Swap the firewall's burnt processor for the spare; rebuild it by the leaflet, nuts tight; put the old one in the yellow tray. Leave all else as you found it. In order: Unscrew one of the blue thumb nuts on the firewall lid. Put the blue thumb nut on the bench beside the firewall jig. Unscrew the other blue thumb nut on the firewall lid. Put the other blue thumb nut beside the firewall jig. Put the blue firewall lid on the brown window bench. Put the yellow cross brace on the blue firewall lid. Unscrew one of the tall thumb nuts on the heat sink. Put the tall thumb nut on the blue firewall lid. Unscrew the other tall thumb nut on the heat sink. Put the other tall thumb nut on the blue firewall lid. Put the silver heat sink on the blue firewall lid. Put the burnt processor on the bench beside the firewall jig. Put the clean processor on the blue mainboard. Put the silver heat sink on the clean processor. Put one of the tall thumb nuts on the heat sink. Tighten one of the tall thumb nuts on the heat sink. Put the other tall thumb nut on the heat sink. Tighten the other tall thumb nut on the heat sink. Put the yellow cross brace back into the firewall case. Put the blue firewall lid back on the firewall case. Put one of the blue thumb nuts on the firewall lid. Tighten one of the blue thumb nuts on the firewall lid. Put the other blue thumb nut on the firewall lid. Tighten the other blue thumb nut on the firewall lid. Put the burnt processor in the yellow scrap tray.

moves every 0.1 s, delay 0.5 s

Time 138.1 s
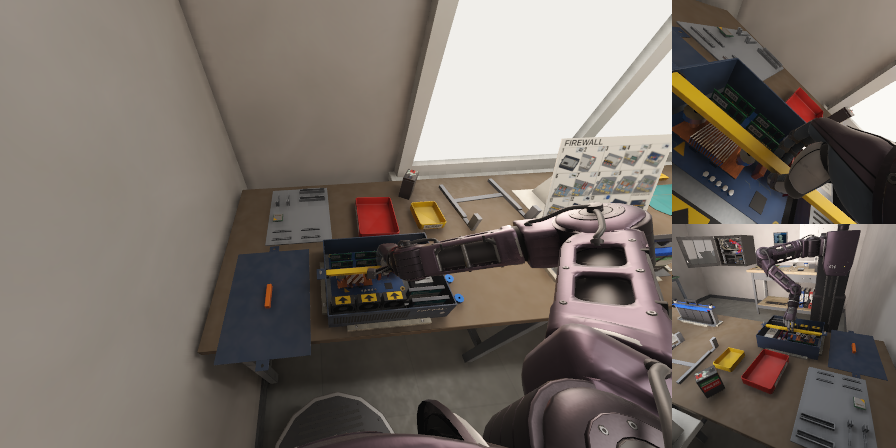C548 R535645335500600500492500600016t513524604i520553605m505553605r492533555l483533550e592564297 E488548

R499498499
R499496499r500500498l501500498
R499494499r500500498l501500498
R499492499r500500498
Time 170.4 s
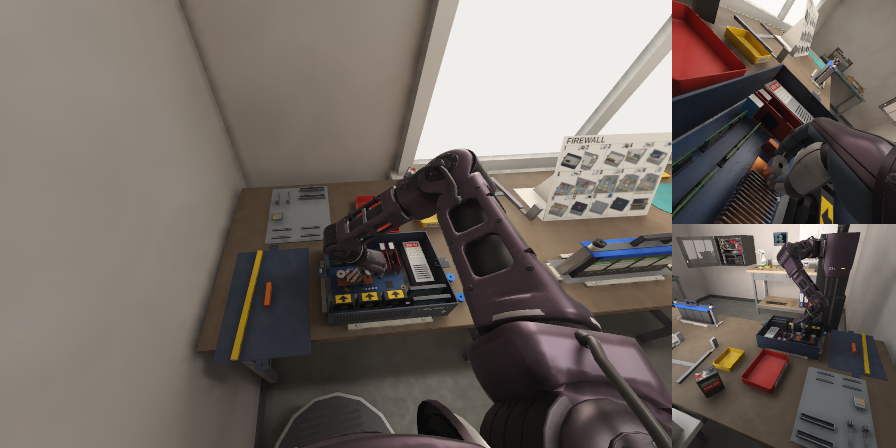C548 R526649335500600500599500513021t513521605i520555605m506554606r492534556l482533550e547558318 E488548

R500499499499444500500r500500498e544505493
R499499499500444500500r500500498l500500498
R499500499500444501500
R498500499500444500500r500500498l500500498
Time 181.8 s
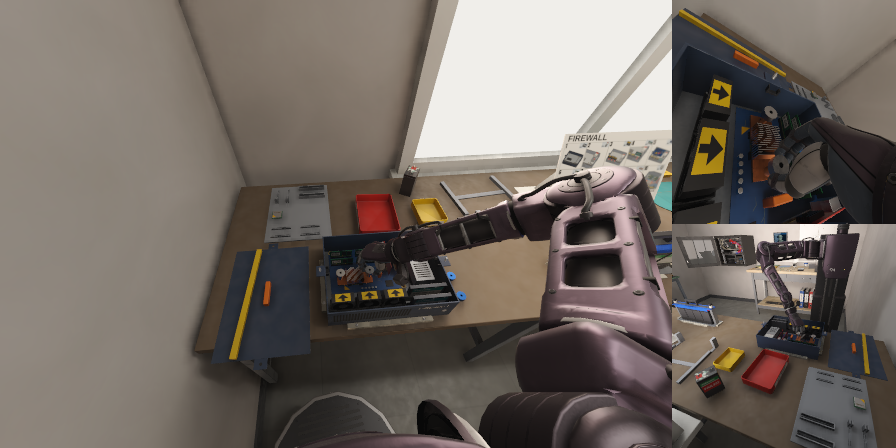C548 R526646334499600500417500556020t512522605i520555605m505555605r491535548l482535544e587555302 E488548

R498500500500554500500m500501500r500500503l501500501e471519517
R497500498500546500500t501499500r500499503l501498502e463498526
R498500498500535499500r500500505l501499504e454471534
R500499500500531498500m501500500e450463532
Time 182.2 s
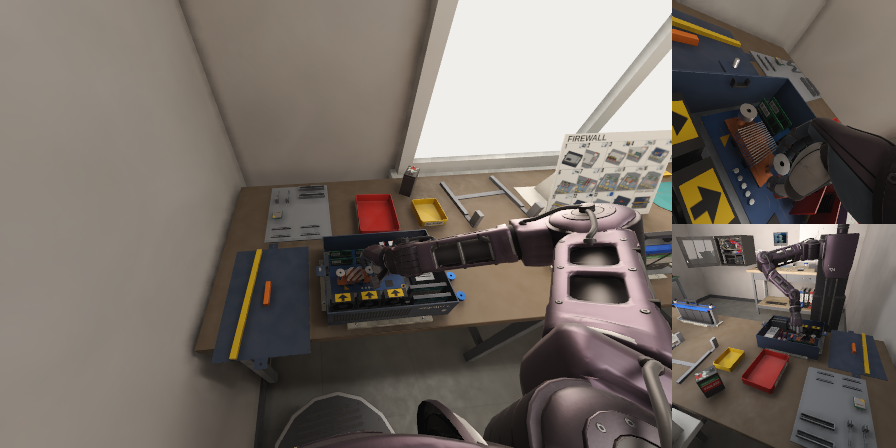C548 R526647335500600499473500596027t512520605i520559605m505559605r492534548l481534544e589568299 E488548

R501499501500534498500r500501503e448465526
R501499501500543499500r500500502l500500501e446472520
R501498501501551499500l500500501e451481514
R500498500500555498500r500500501l500500501e460490508
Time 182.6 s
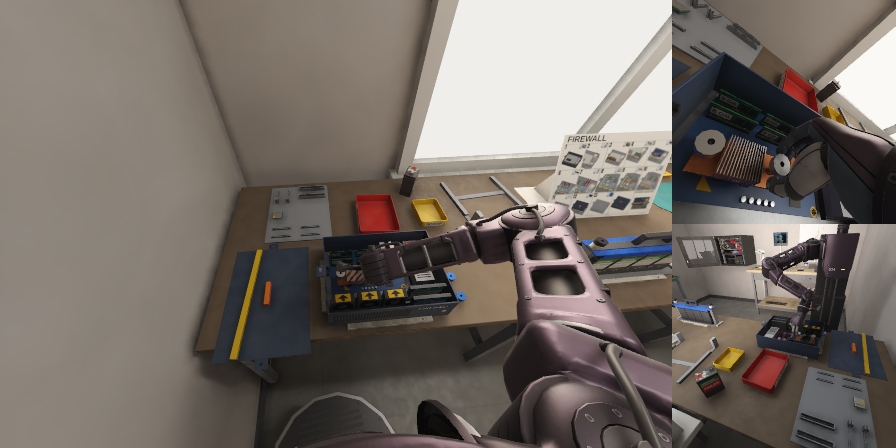C548 R525647334498600499537501593028t512519605i520559605m505560605r492533551l482532546e575568309 E488548

R500498500500550499500l500500501e471496504
R499498500500530500500r500500501
hold
hold
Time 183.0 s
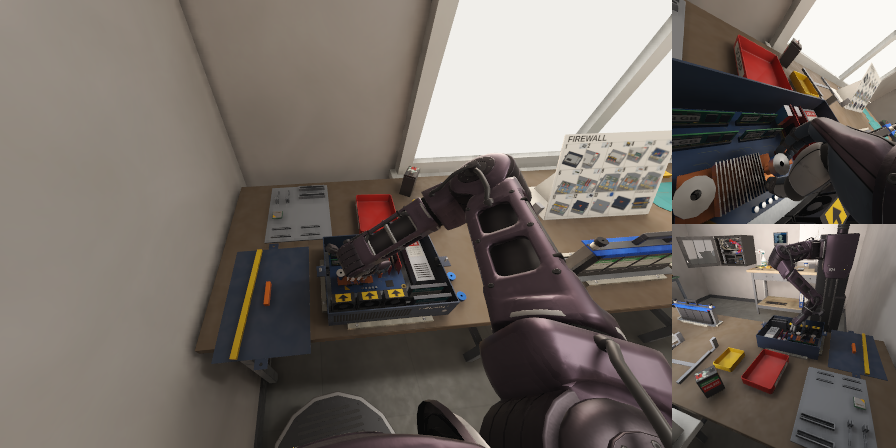C548 R526646334499600500583501556028t513519605i520559605m506560605r492533554l482533549e555555317 E488548

hold
Rt500505500i500496500m500495500
hold
Rt500505500i500496500m500494500
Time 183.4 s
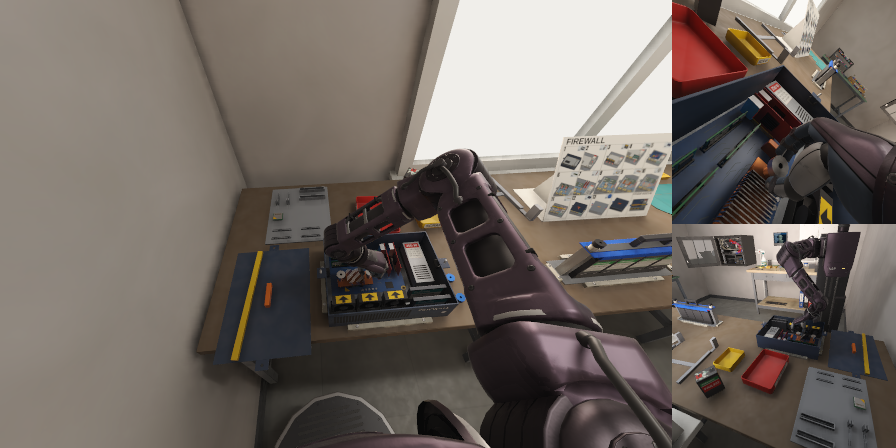C548 R526649334500600500599500512028t513519605i520559605m506560605r492533555l482533550e548558318 E488548

R499500499500499499500t500500499i500496500m500494500
Ri500496500m500499499
R499500499500496500500t501507498i500499499m500497498e498497500
R499499499500477500500t501513498i499497499m499495498r500500498l500501498e497486501
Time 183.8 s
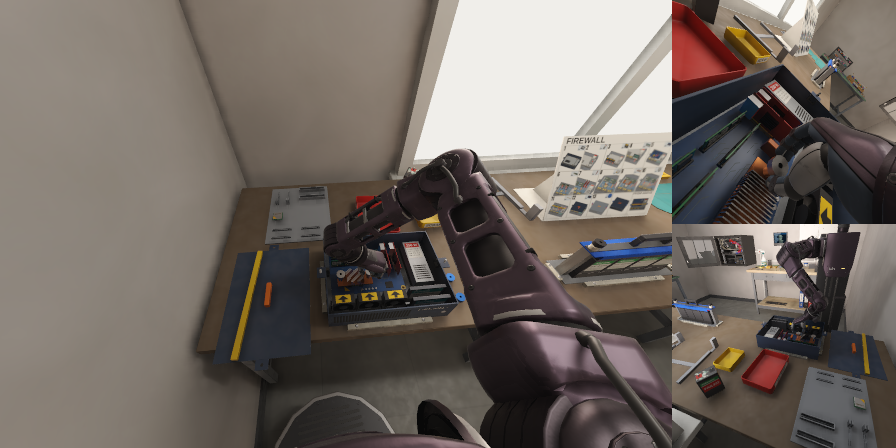C548 R526648335500600500599500512022t513521605i520556605m506556606r492533555l482533550e547558318 E488548

R499499499500457500500t501517496i499495498m499493497l501500498
R500499499500447500500i499494498r500500497l501500498e520492498
R500500499500445501500i499493498m500493497l501500498
R500500499500445501500r500500498
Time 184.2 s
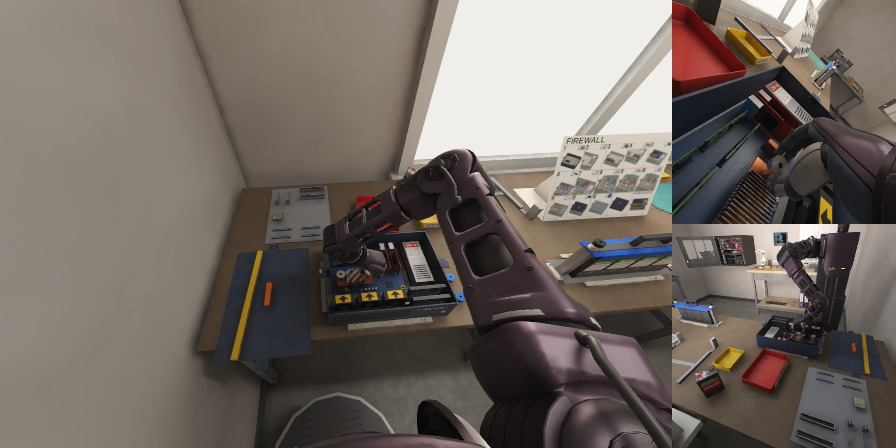C548 R526649335500600500599500515020t513521604i520554605m506554605r492533555l482533550e547558318 E488548

R499499499500444500500r500500498l500500498
R499499499500444500500
R499500499500444501500t500514496r500500498l500500498
R499499499501444501500
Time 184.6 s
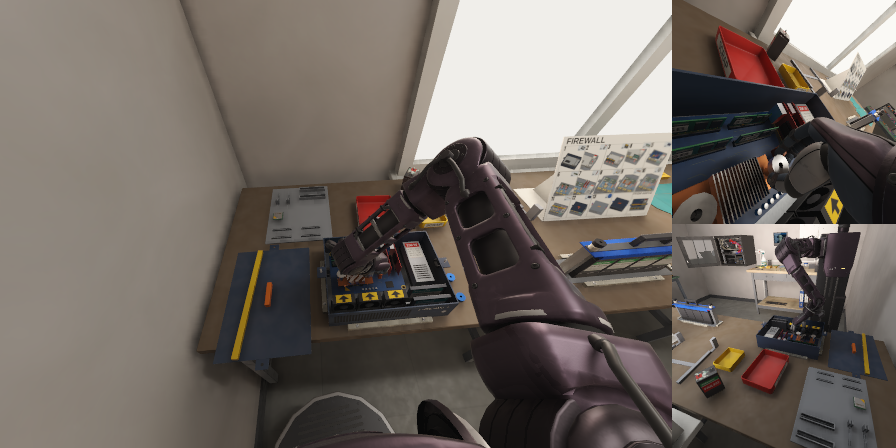C548 R526649335500600500566500575018t513524604i520555605m505554605r492533552l483533547e553553318 E488548

R499499499501444500500
R500500498500443500500r500501498l500501499
R499500498500447500500e521503487
R499499499500467501500
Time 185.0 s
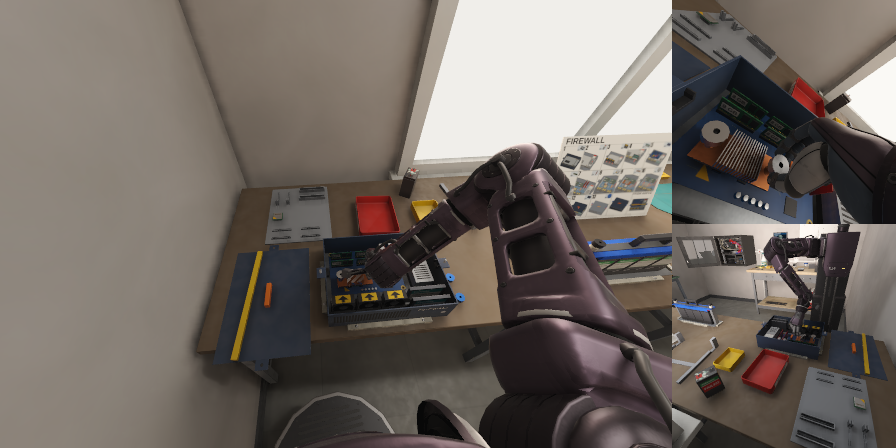C548 R526649334500600499491501600018t513524604i520555605m505554605r492533550l482533545e572553312 E488548

R499499500500488502500
hold
Rt500514496i499492498r499501499l500501499
Rt500510497i499494498m500494498
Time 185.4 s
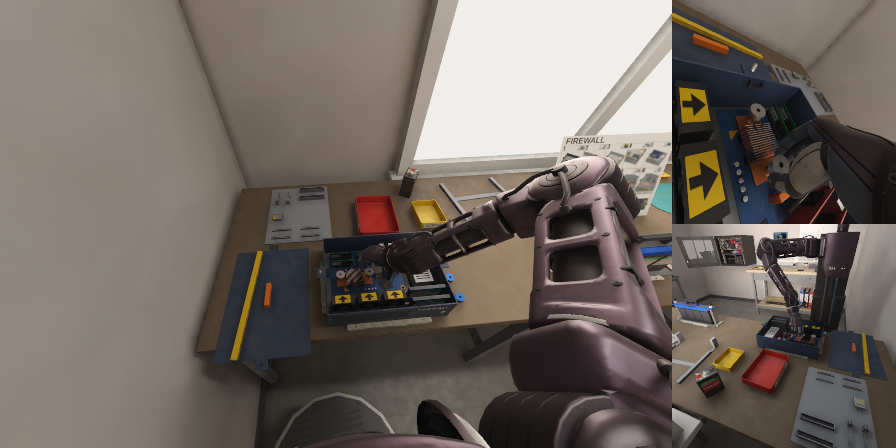C548 R526649334501600500422501563018t513524604i520555605m505554605r492534548l482534544e584553305 E488548

Rt500504499i500498499m500498499r501500500l500500501
R499499499500504499500t500499500i500501500m500501500r501499501l500499501
R497500499500523500500t500497500i500504500m500503500
R497500499501543500500t500497500i500504500m500504500e521538481
R500499498500554500500i500502500m500503500
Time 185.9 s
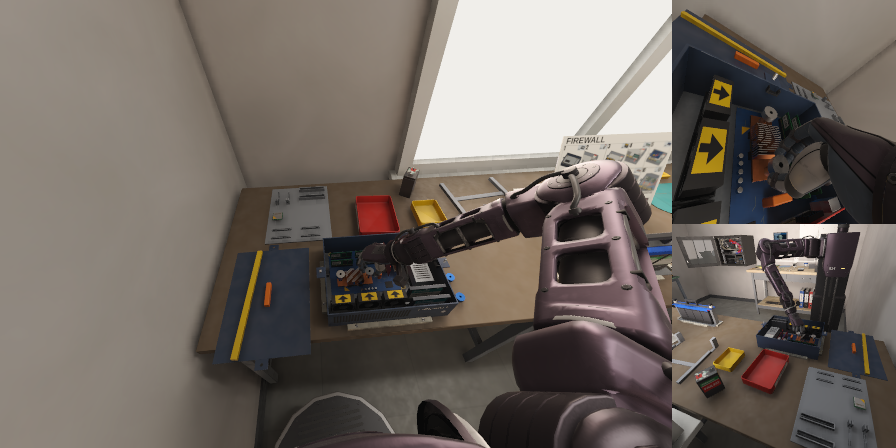C548 R526648335499600500416500554018t513524604i520555605m505554605r491535547l482535543e584553304 E488548

R503499499500557499500
R500499500501556500500m500501500r499500503l501499502
R498500500501555500500l501499503e470519517
R497501499500551500500i500501500r500499503e455495530
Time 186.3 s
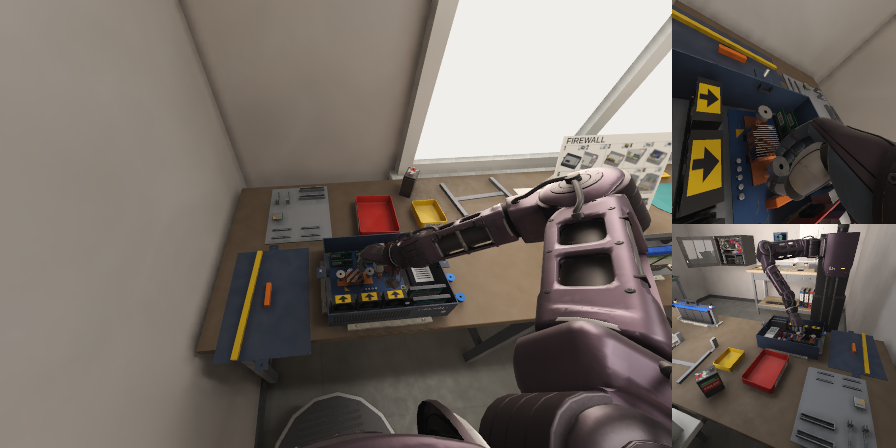C548 R525648335499600500436499577026t512519605i520558605m505557605r492534548l482534544e588560301 E488548

R498501499499546499500t500499500r500500502e440467539
R500499501500546499500r500500502l500500501e433459535
R501497502501551498500m501500500r500500502l500500501e438468524
R501497501501555498500l500500501e448480514
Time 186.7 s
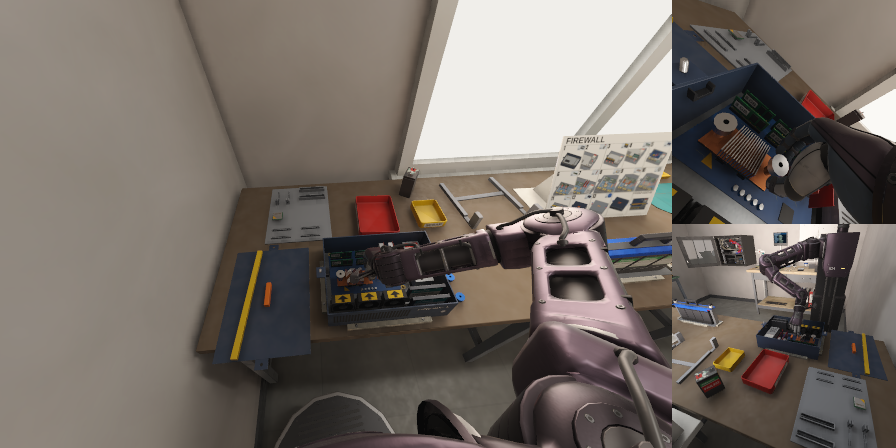C548 R526648334499600500512500599027t513520604i520559605m505559605r492534550l482533545e583572303 E488548

R501498500500557499500r500500502l500500501e459490508
R499498500500547499500l500500501e473496504
R498498501500525500500l500500501
Rl500500501
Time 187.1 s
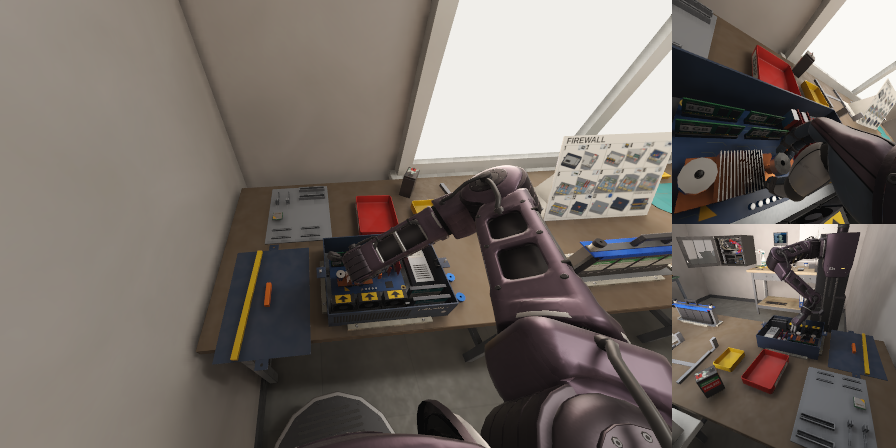C548 R526649334499600500573501568028t513519604i520560605m505559605r492533553l482533547e559560316 E488548

Rl500500501
Rl500500501
Rt500505500i500496500m500495500
hold
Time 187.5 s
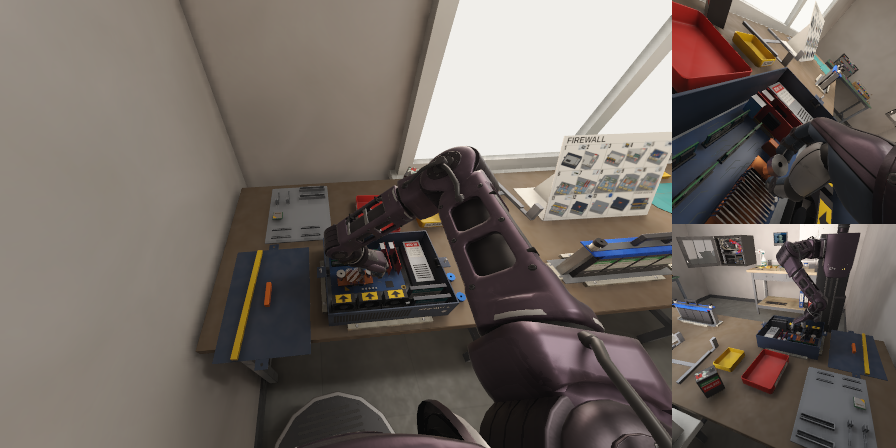C548 R526648334500600500599500513028t513519604i520560605m506560605r492533555l482533548e547557318 E488548

R500500499t500505500i500496500m500495500
Rt500499500i500496500m500499500
R500500499500499499500t500499500i500496500
Rt500503499i500501500m500498499
R499500499501489500500t501510498i499499500m499496499r500501499l501500499e497492501
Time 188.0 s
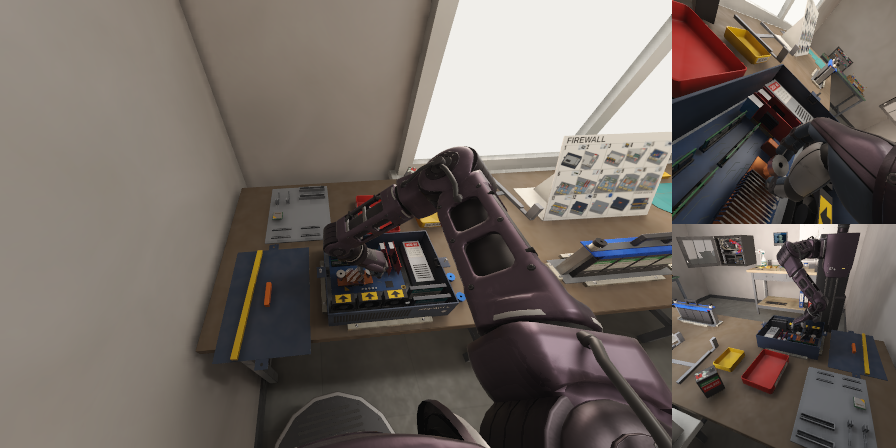C548 R526648335500600500599500512024t513521604i520558605m506557605r492533555l482533550e547557318 E488548

R499499499501469500500t501510498i499498499m499496499r500500497l501500498
R500499499500452500500t501510498i499496499m500495499
R500499499499445500500t500511497i500495498m500495498r500500498l500500498e529497497
R500499498500444500500t500512497i500494499m500494498r500500498l500500498
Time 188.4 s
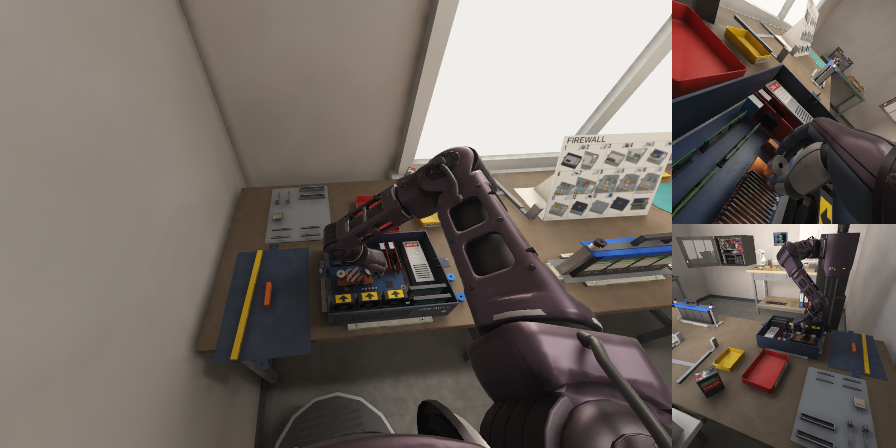C548 R526648335500600500599500513022t512521605i520554605m506555605r492533555l482533550e547557318 E488548

R499500499500444501500t500514496i500494498r500500498
R499499499500444501500r500500498l501501498
R499499499500445500500t499514496i499494498r500500498
R499499499501444500500i499493498m500493497r500500498l500500498
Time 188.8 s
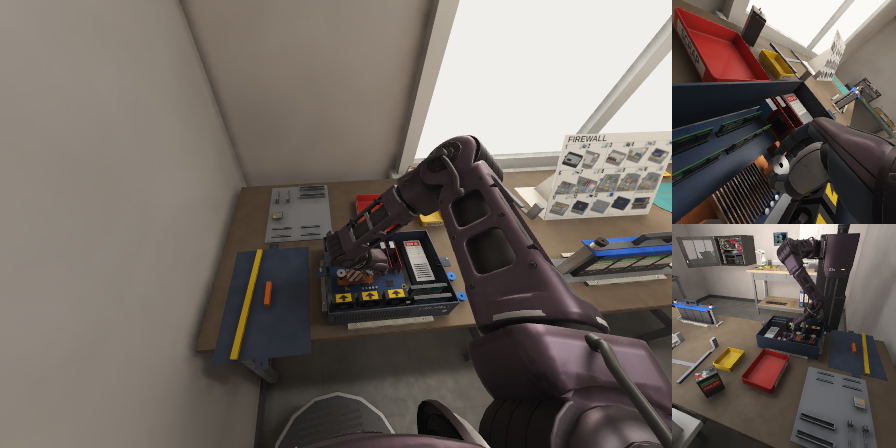C548 R526647335500600500581500559019t513523604i519555605m505554605r492533552l482533548e552552318 E488548

R499499499500444501500r500501498l500500498
R500499499500444501500
R499500498500444500500
R499499499500455500500e516504490
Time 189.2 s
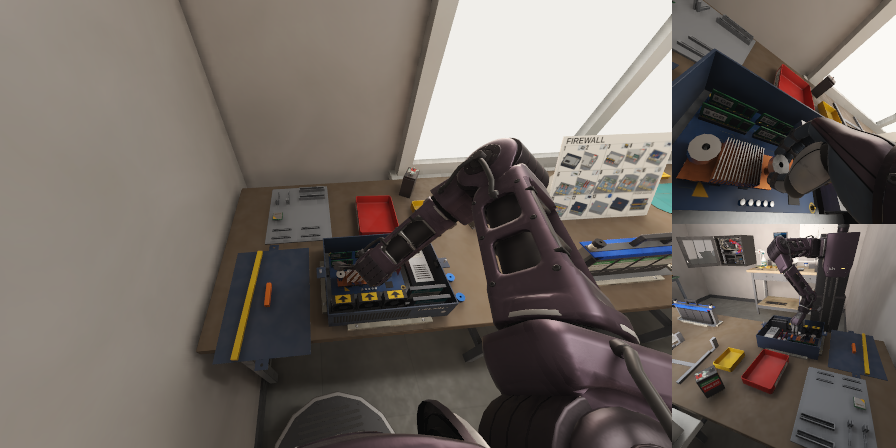C548 R526648334500600499513501599018t513524604i520555605m505554605r492533550l483534545e569553313 E488548

R499499500500476501500t501513496r499501499l500501500
hold
hold
R499499499t501511497i499495499m500494498
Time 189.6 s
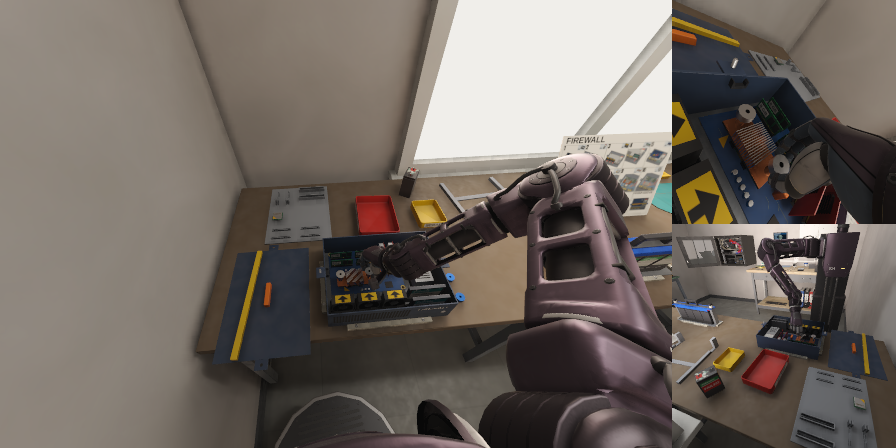C548 R526648334500600499437501578018t512524604i520555605m505555605r492534548l482534543e582553305 E488548

R499499499500504500500t500504499i500498499m500498499
R497499499500523500500t500499500i500501500m500501500e515522487
R498500499500543500500t500497500i500503500m500503500
R501499498500554500500m500504500
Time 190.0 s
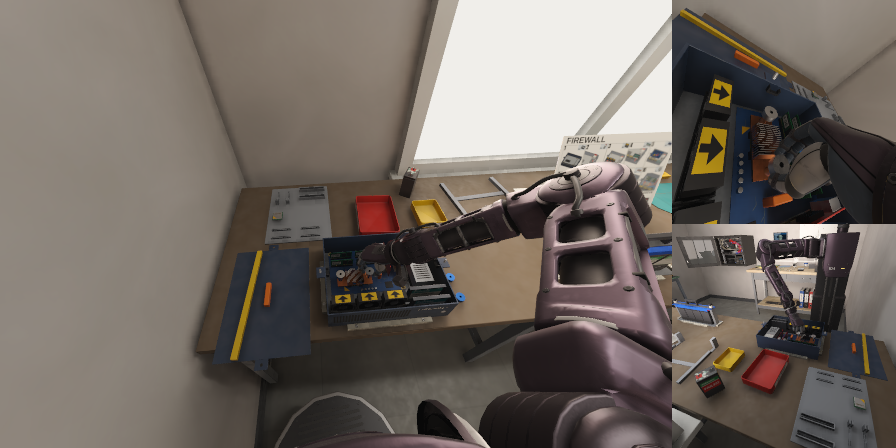C548 R526648335500600500416500554018t512524604i520555605m505554605r491535547l482535543e585554304 E488548

R501499500501556500500t501499500
R499499500501557500500m500501500e480523511
R499500500500556499500m500501500r500500501e468515520
R497500499500551499500t501499500i500501500r500498502l500500502e455494531
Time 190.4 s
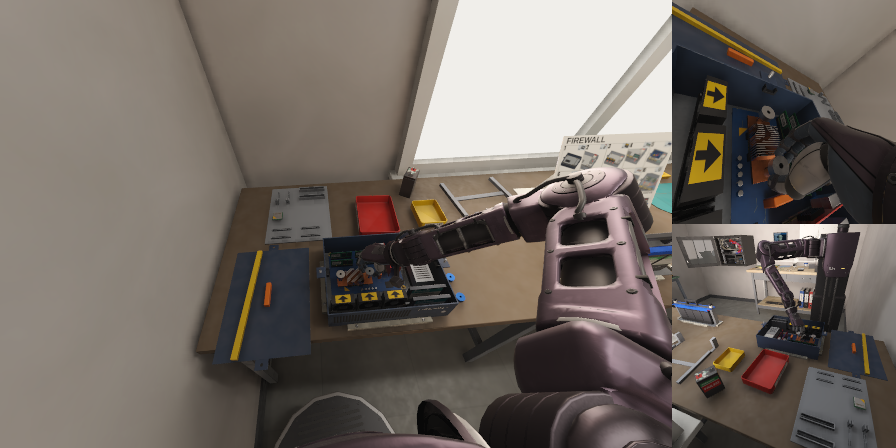C548 R525648334500600499430500571021t510521604i520555605m505555605r491535547l482535543e589562300 E488548

R498501498500545499500r500499505l500499503e442470538
R500499500501545499500r500500504l500499502e436459535
R502498501501550498500r500500503l500500501e439468524
R501497501500554498500l500500501e446479515
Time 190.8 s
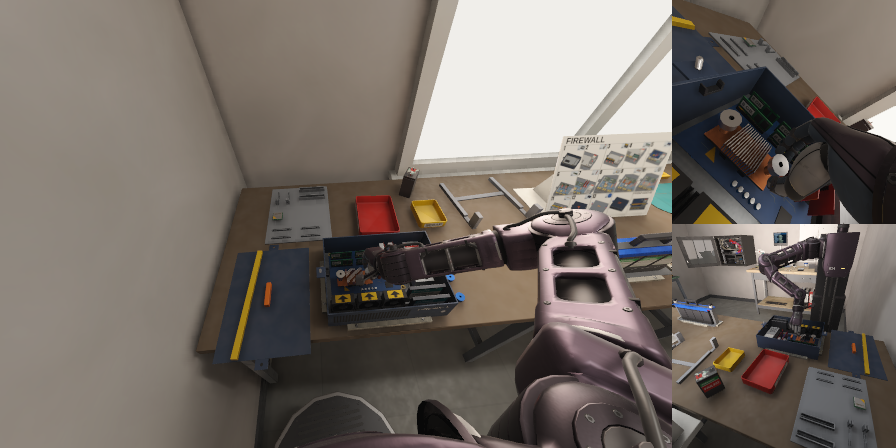C548 R526648335499600500502500600025t512520604i520558605m505558605r491535547l482535543e583572303 E488548

R500498500500557499500r500500502l500500502e457488509
R499499500500549499500e472495504
R499498500500527499500r500500502
R499499500500509500500l500500501
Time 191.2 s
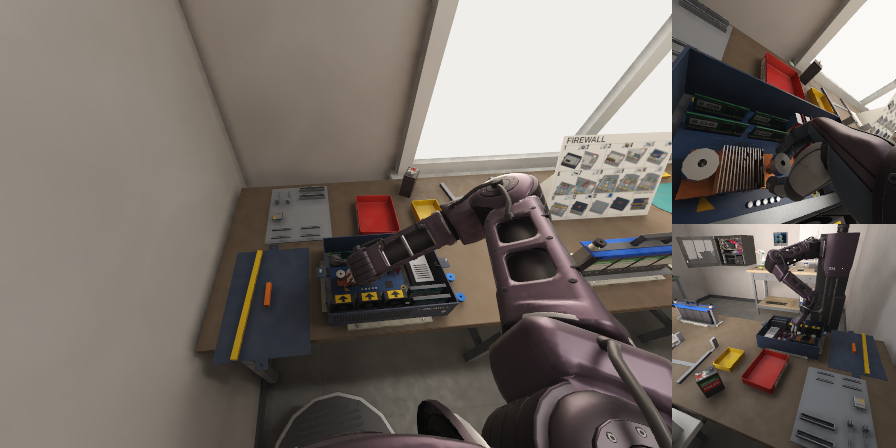C548 R526648334499600500564501577027t512519604i520559605m505560605r491534552l482534546e559560316 E488548

Rr500500501
hold
Rt500505500i500496500m500495500l501499502
hold
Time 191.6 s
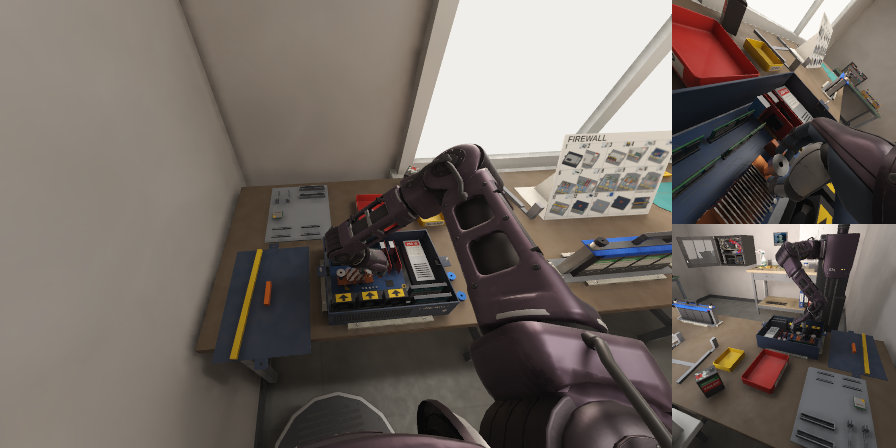C549 R526648335500600500599500516027t512519604i520559605m505560605r492534554l481534548e547557318 E488548

Ri500496500m500495500
R500499499t500499500i500496500
R500499499500499500500t500503499i499500500m500499499
Rt501509497i499498499m500497498r500500499l500500499
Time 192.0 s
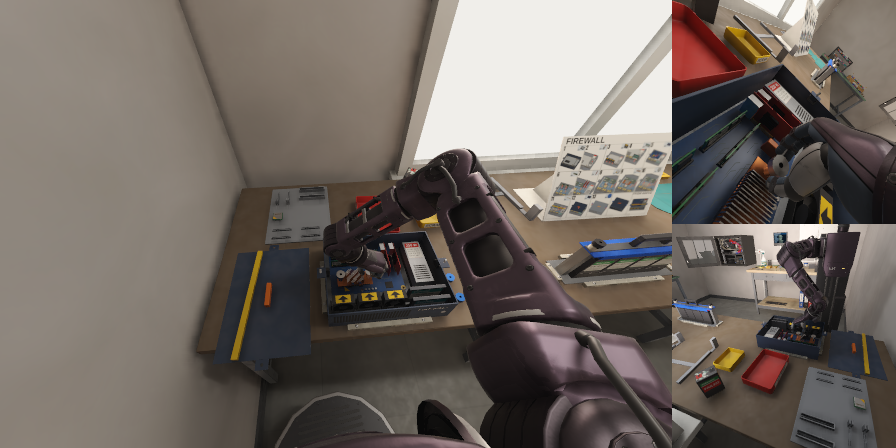C548 R526649335500600500599500512027t512519604i520559605m505559605r492534555l481534549e547558318 E488548

R499499499500492499500t502515496i499496499m500495498r500500497l500500498e496493501
R499499499501474499500t502515496i499494498m500494498l501500498
R500498499500458500500t501514496l501500498e504485500
R500499499500452500500i499493498m500494498r500500498l501500498e515489498
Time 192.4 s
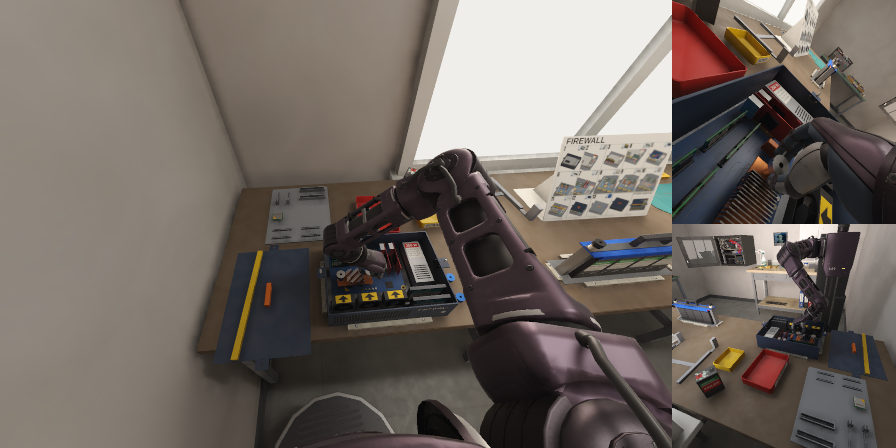C548 R526648335500600500599500513021t512521605i520555605m505555605r492534555l482533550e547557318 E488548

R500500499500451500500r500500498e533503496
R499499499500451500500i500494499r500500498l500500498
R499499499500451501500
R499499499500451500500t500514496r500500498l500500498
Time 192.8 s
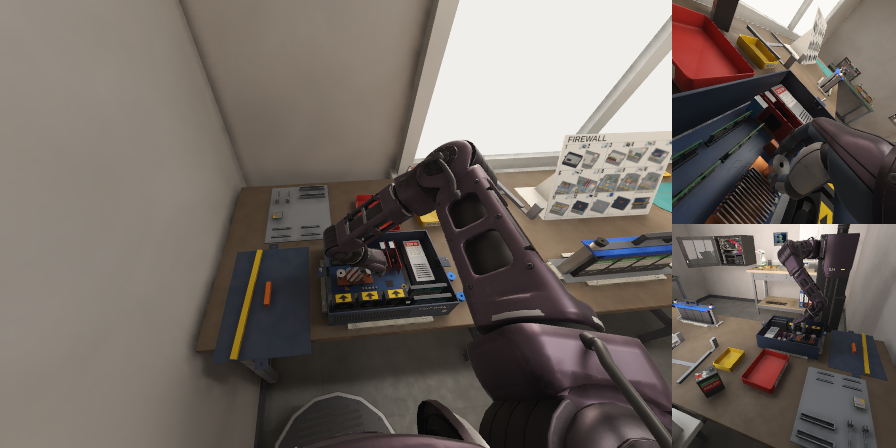C548 R526647335500600500593499537018t513524604i520555605m505555605r492534553l482533548e547552318 E488548

R499500499500451500500
R499500499500451501500
R499499499500452501500i499494498r500501499l500501499
R499499499500451500500
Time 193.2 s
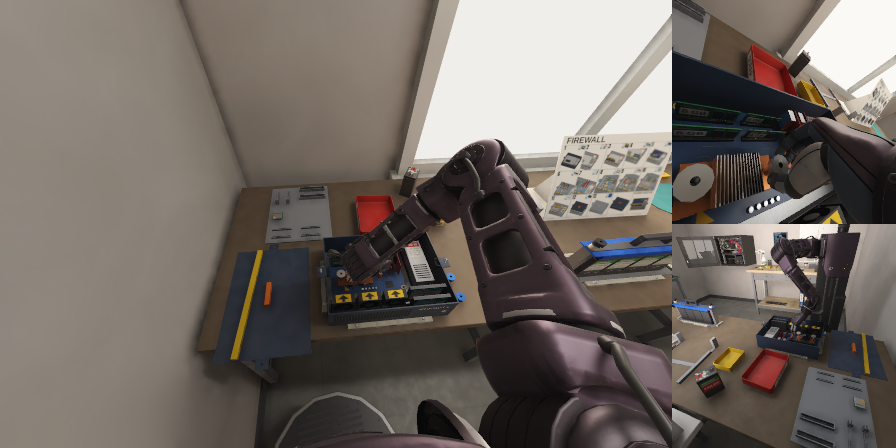C548 R526648335500600500546500589018t513524604i520555605m505554605r492534551l482533546e559552316 E488548

R499499499500458500500
R500498499501476500500
R499497499r500501499l500501499
R499497500
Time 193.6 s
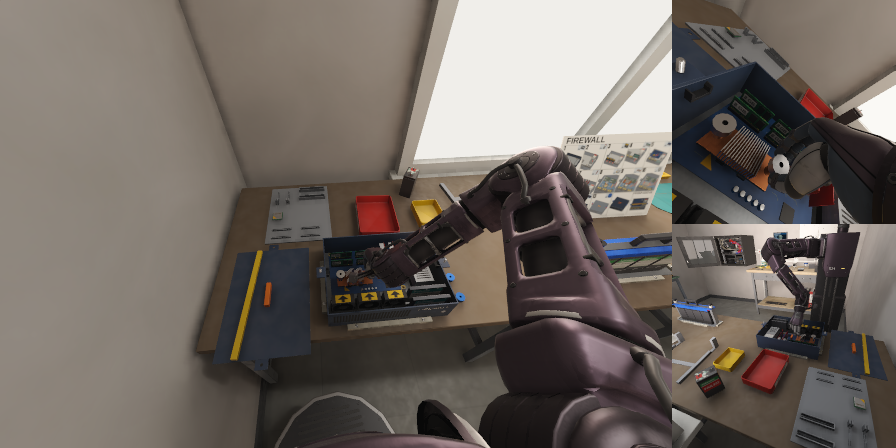C548 R526648335500600500477500597018t512524604i520555605m505554605r492534549l482533544e577553309 E488548

hold
hold
R499486499r499501499
R498472499
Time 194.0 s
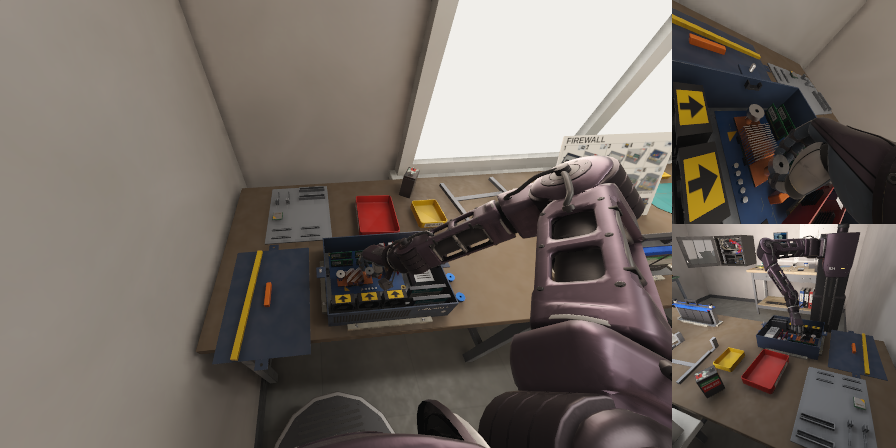C548 R526648334500600500435500576018t512524604i520555605m505554605r492534548l482534544e583553305 E488548

R495460499500501500500
R488454500499503500500
R470466502499509500500e492489506
R453483505500514500500e476513519
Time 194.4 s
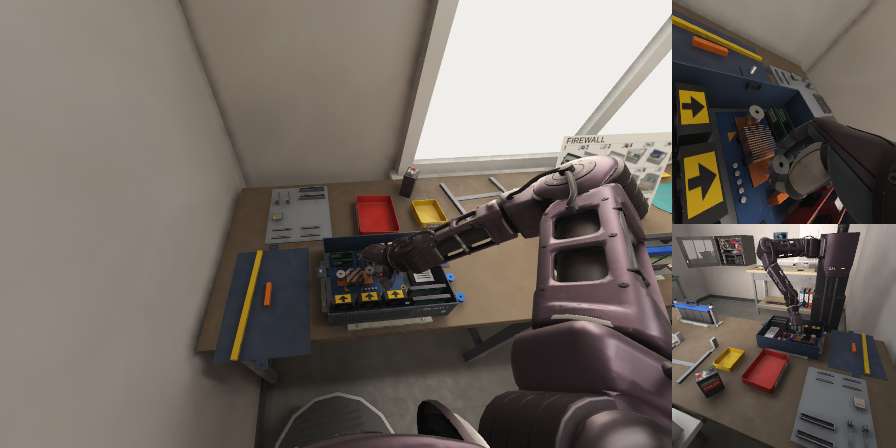C548 R526647335500600500435500576018t512524604i520555605m505554605r492535547l482535543e584551305 E488548

R444495507500517500500e465527525
R442499507500517500500
R442500506500517500500
R442499506501518500500
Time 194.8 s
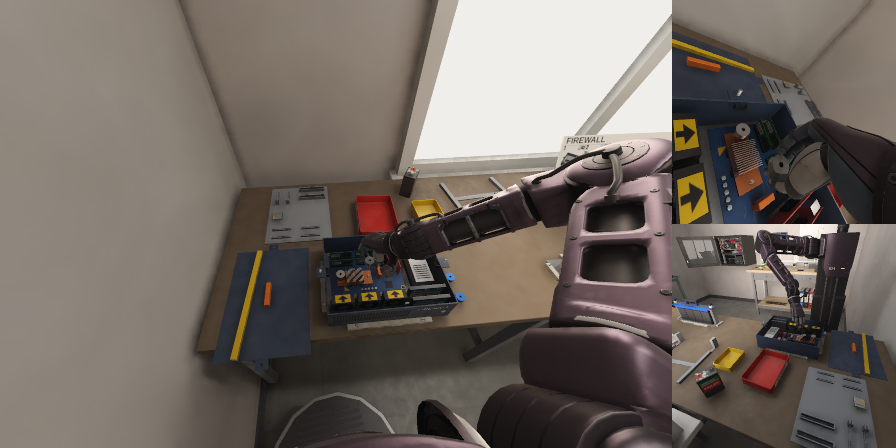C548 R522630335500600500438500578018t512524604i520555605m505554605r491536547l482535543e584543304 E488548

R442499506501518500500e435508516
R443501505501517500500e436509509
R449512504501515500500e441516503
R460526503501512501500
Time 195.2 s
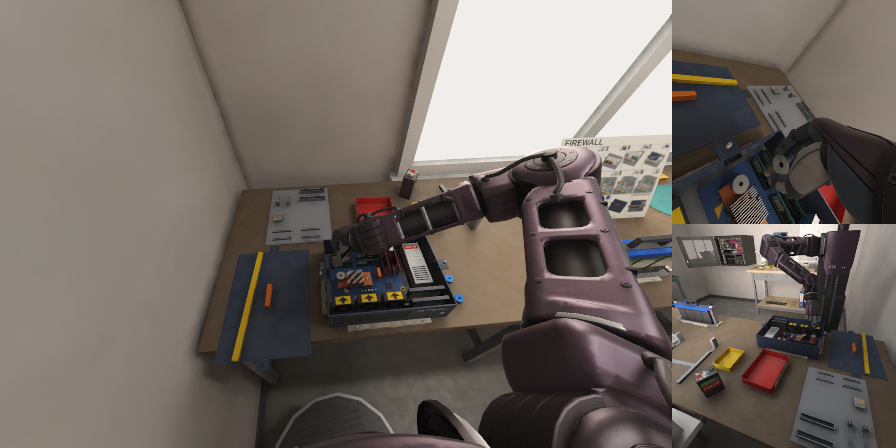C548 R500630338500600499458501591018t512524604i520555605m505554605r491536547l482535543e566554314 E488548

R478542502501507500500
R493549501
R500546499e491530492
R502535499e493520494
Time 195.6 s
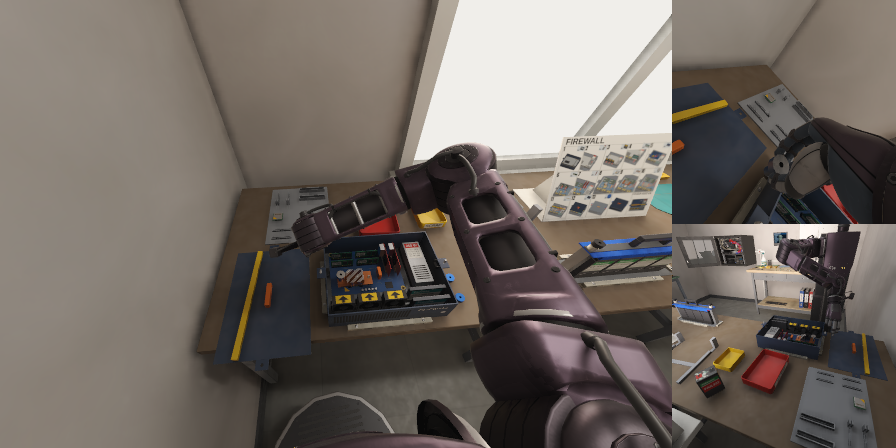C548 R476631341500600500483500598018t512524604i520555605m505554605r491536547l482535543e539559319 E488548

R501523499
R501514499
hold
R500501499
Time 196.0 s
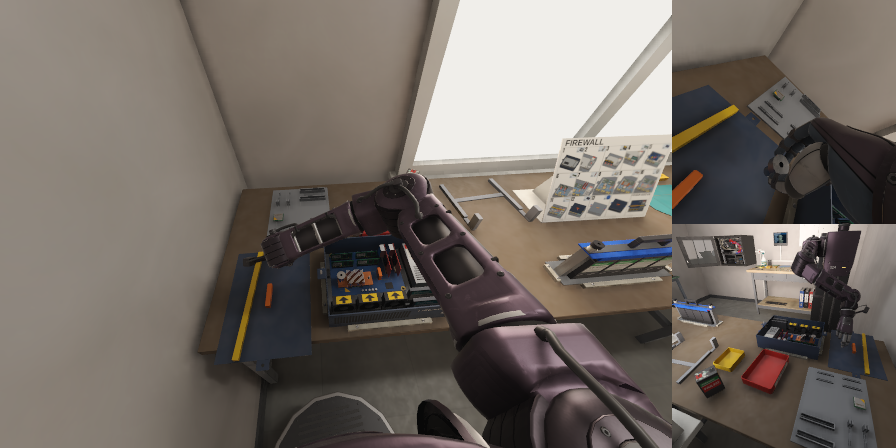C548 R468648342500600500492500600018t512524604i520555605m505554605r491536547l482535543e529572316 E488548

hold
hold
Rt501507499i499497499m500497499
Rt500501500i500499500m500499500
